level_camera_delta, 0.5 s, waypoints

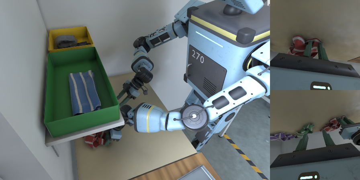R -78 661 676, -66 71 -25, 35 0 -94, 50. L -136 756 478, -45 89 -10, 23 0 -97, 21. Base. Camera 1553, 1 65 76, 100 -1 0

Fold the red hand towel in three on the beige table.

R500500500 L499502505500500500489 B500500500
